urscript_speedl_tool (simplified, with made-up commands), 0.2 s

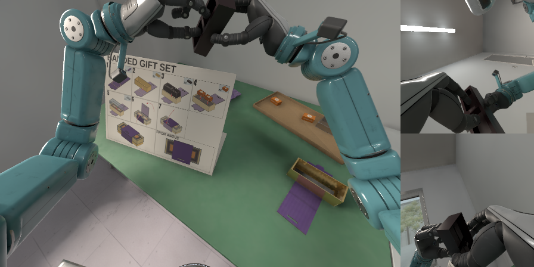R 30 78 363, -99 13 -5, -11 -53 84, 43, tips 15 16 124, 21 74 125, 4 75 125. L -3 73 354, 91 28 30, -40 81 43, 14, tips 15 -26 125, 16 -67 125, 6 -44 74. Base. Camera 413, 0 74 67, 100 0 0

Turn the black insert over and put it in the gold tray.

right: speedl(in_tool([0.000, 0.000, 0.000, 0.00, 0.00, 0.00]), a=5)
right: rq_move(151)
right: set_thumb([0.000, 0.000, 0.000])
right: set_index([0.000, 0.000, 0.000])
right: set_middle([0.000, 0.000, 0.000])
left: speedl(in_tool([0.001, 0.001, 0.030, 0.01, 0.02, 0.01]), a=5)
left: rq_move(218)
left: set_thumb([0.000, 0.000, 0.000])
left: set_index([0.000, 0.000, 0.000])
left: set_middle([0.000, 0.000, 0.000])
set_base([0.000, 0.000, 0.00])
